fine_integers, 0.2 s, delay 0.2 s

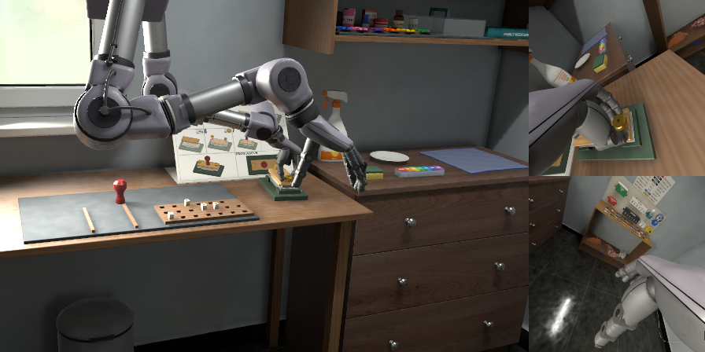R 384 -348 1072, 0 0 -100, 100 0 0, 96, tips 15 -12 123, 26 105 124, 5 106 125, -16 106 122, -40 102 103. L 454 343 871, -1 -1 -100, -89 -45 1, 27, tips 14 -25 125, 22 -69 126, 5 -66 125, -12 -43 55, -28 -40 51. Base. Camera 81 -1423 1413, 16 94 -29, 99 -15 6
38446,-34813,107201,22208,22210,-18,9600,1501,-1207,12306,2592,10543,12444,500,10633,12532,-1610,10619,12174,-3972,10202,10318,45382,34329,87093,26691,-16370,-104,2728,1439,-2510,12453,2239,-6850,12559,500,-6626,12504,-1180,-4306,5527,-2771,-3999,5081,0,0,0

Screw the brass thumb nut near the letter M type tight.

38457,-34787,107200,22210,22217,-7,9600,1499,-1201,12307,2592,10539,12445,500,10631,12533,-1610,10615,12175,-3972,10200,10320,45580,34282,87233,31227,-3631,9,2717,1462,-2468,12451,2243,-6785,12548,500,-6582,12498,-1161,-4229,5601,-2750,-4007,5075,1,-2,0
